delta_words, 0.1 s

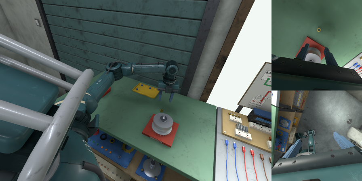R 207 312 -128, 0 100 0, 17 0 -98, 110. L 199 488 604, 1 100 0, 99 -1 -14, 52. Base. Camera 633, 3 58 81, 100 -4 0

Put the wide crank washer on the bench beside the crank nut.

R right 0 L left 8 up 4 near 48 cw 3 tipleft 1 B500500500
